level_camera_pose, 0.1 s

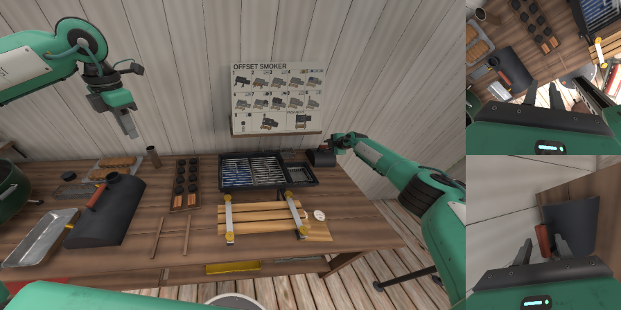R 550 563 718, -2 71 70, 1 70 -71, 48. L -290 240 372, -1 100 -1, 81 0 -59, 24. Base. Head 6 41. Camera 675, 0 66 75, 100 0 0
R638641429498571570501570429048 L427560343499600499581500441024 B500500500 E500500

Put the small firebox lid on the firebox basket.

R638643431498571570502570429048
